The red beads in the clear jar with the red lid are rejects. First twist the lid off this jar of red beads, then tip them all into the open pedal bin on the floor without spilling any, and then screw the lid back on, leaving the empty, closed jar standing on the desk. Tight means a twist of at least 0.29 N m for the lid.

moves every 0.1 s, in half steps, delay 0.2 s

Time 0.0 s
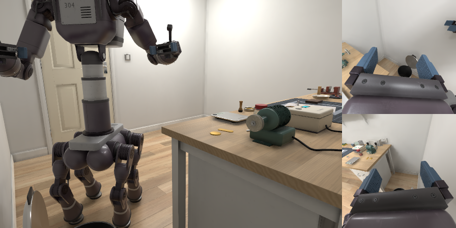C513 R356487429583507445445491417094e287503534 L481482498468507405406510532094e464483622

hold
R503500500 L506500495501500494500
R505498504 L517500489501502484500
R513494507500498500500 L537500479501504469500
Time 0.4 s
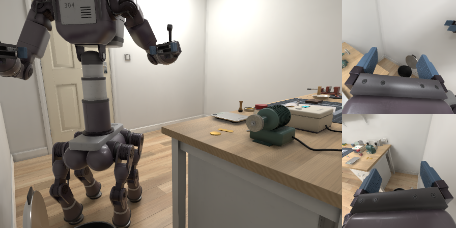C513 R356487429583507445445491417094e288503534 L481482498468508405406511532094e465483622

R523492513 L557500469503506452500
R531488514502498499500 L574500458504510436500
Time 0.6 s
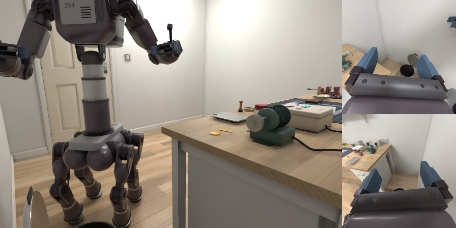C513 R357487430583507445445491417094e288503534 L485482496468511406408520534094e469483620

R533488517500496497500 L584498452504516426500
R535486516500496497500 L589498451504520421500
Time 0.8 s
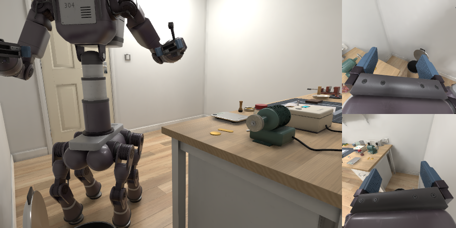C513 R360486432583508445446491416094e289503534 L492482492468520407415539537094e478481616

R535488516500496497500 L590496453504522421500
R536486517502496499500 L588496454506526422500
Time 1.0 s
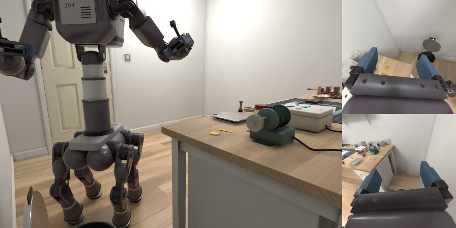C513 R364484433584507447447492415094e290504534 L501482487468530410432559543094e488478609

R536488517502496499500 L587496455507530424500
R536490517500496500500 L584494458507534424500
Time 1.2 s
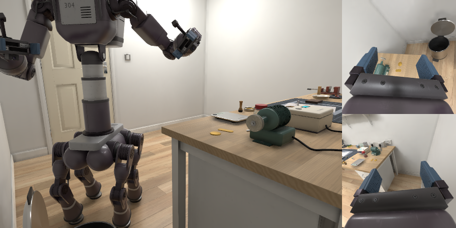C513 R367483435585506448448493415094e291504534 L510482482470540413455574550094e496474603

R535490516499496498500 L582492462508540425500
R535490516500494497500 L580492463508544428500
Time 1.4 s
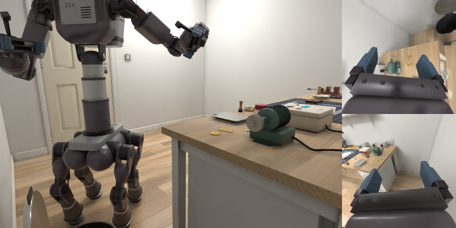C513 R371482437586506449449493414094e293504534 L519482478471550418483581556094e504469596

R537490515500494497500 L580492463509546430500
R539492515502494499500 L577490466510550431500
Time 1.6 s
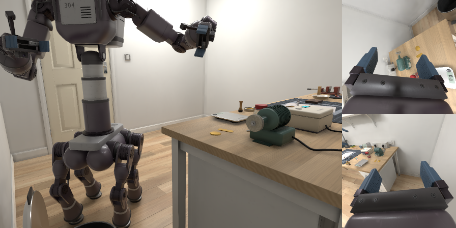C513 R375481438587505450451493413094e295504533 L527481474473559424513580558094e511463590

R539492515502496499500 L577488468511554433500
R538494513500494497500e527504499 L575488472512558437500
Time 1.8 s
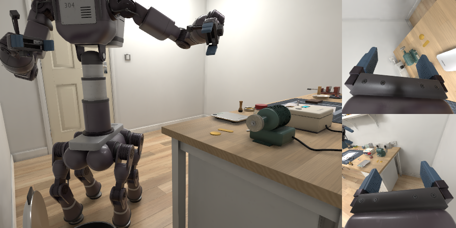C513 R379480440588505452453494412094e296504533 L535480471476568431542572556094e516458582

R539494511500494497500 L573486474512562440500
R540496509500494497500 L572484475514564443500
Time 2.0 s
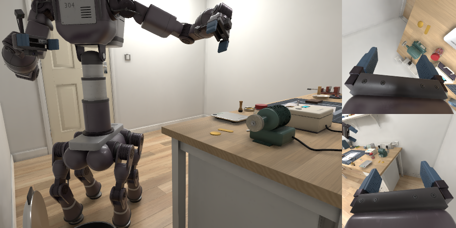C513 R383479441589505454454495411094e299505533 L543479468478576439567557547094e520452575

R540496509502494499500 L568484477516568445500
R540500509502494496500 L568482480516570449500
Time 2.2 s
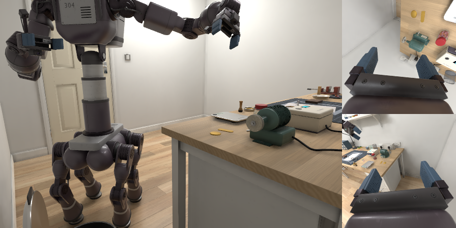C513 R387479442590504456456495410094e302505532 L550478465481583448586540532094e523445567

R541502507502492496500 L567482481517572454500
R539506505500492497500 L565480485518574458500
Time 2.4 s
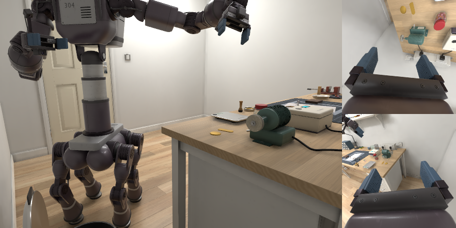C513 R391479443591503458458496409094e304505531 L557476463484589457597522510094e525440559

R538508501500492497500 L563480487521578461500
R534512499502492499500 L558480490523576467500
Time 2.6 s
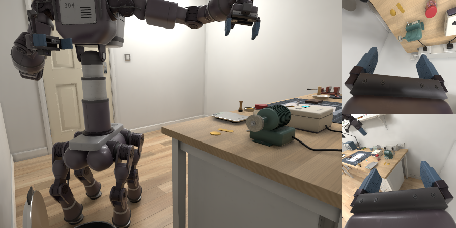C513 R395479444592502460460497408094e306504530 L564474461488593467599508486094e525434550

R531514494503492498500 L552480492522570473500
R527514492502492496500 L545482493520564477500
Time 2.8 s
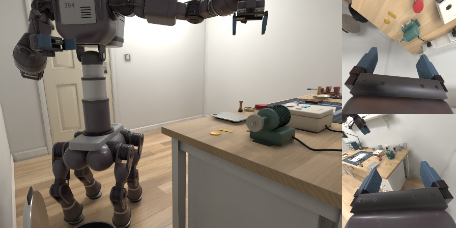C513 R399480444593502463463498407094e308504529 L570472460491597477591499459094e524430541

R524518492500494497500 L540484497519562482500
R521518491502494499500 L539484498519560485500
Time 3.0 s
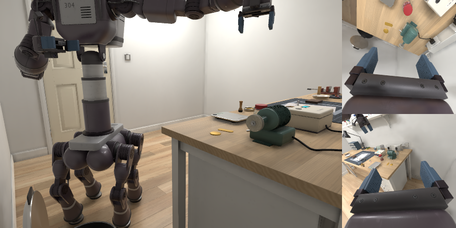C513 R402482443594501466466499406094e310503527 L575470459494599486579496439094e523428533

R515514491502496499500 L529488498517548489500
R509510493502496499500 L518492497512534493500
